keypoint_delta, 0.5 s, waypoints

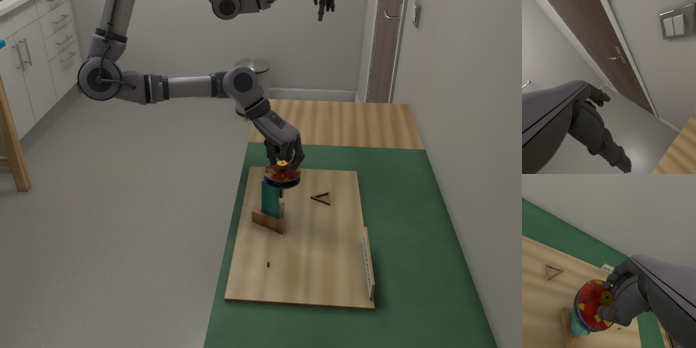R 55 661 1090, -1 100 -1, 92 0 -38, 31, tips 15 24 124, 23 70 125, 5 70 125, -11 41 65, -27 37 58. L 237 526 1923, 7 100 2, -40 5 -91, 96, tips 15 12 123, 26 -105 124, 5 -106 125, -16 -106 122, -40 -102 103. Base. Camera 862, 0 54 84, 100 0 0

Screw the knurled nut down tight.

R500500498502499450497499555t500500500i500500500m500500500r500499501l500500500 L500500500500500499500500499 B500500500
